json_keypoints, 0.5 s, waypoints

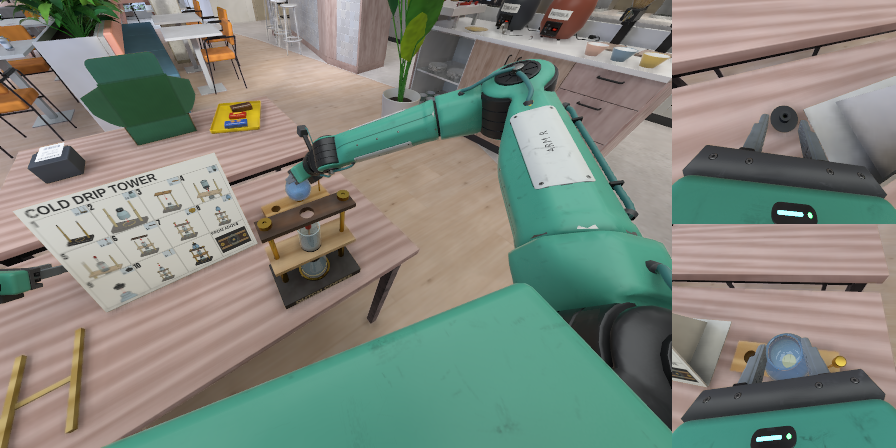R 732 -96 898, 63 34 -69, 49 -87 1, 50. L 645 579 831, 69 -21 -70, -29 -96 0, 44. Base. Camera 129 -24 1362, 61 -21 -77, -33 -94 0
{"right": {"points": [656.2, -137.7, 981.5, 714.9, -65.7, 897.8, 749.2, -127.1, 898.5]}, "left": {"points": [562.4, 604.2, 914.8, 635.5, 548.3, 831.3, 654.3, 609.7, 831.4]}, "base": [0.0, 0.0, 0.000]}

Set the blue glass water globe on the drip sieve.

{"right": {"points": [614.7, -150.6, 1086.7, 665.0, -74.5, 1003.1, 702.0, -122.2, 1003.7]}, "left": {"points": [561.7, 604.3, 915.3, 634.9, 548.5, 831.8, 653.7, 609.9, 831.9]}, "base": [0.0, 0.1, 0.000]}
